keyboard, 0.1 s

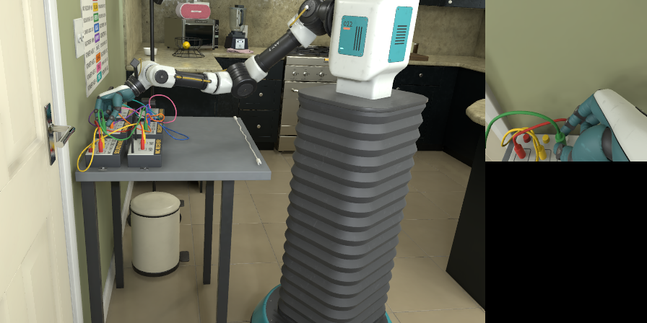R -408 376 1320, -7 78 -63, -100 -1 9, 2, tips 15 35 124, 16 60 125, 7 45 63, -10 43 56, -22 42 51. Base. Camera 1338, 2 34 94, 100 -6 0

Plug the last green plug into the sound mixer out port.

> f1 x2
